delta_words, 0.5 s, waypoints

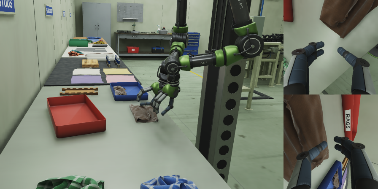R 12 429 1308, -81 57 -16, -56 -82 -9, 17, tips 0 -17 146, 12 16 147, -12 17 146. L 106 425 1151, -43 89 -17, 72 45 53, 34, tips 0 26 145, 12 -25 147, -12 -25 147. Base. Camera 1316, 1 29 96, 100 -4 0

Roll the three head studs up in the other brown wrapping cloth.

R left 17 down 15 near 21 tipaway 1 ccw 2 tipleft 2 close 1t500500500i500500500m500501500 L left 9 down 3 near 31 tipaway 5 ccw 10 tipright 9 close 1t500500500i500500500m500500500 B500500500
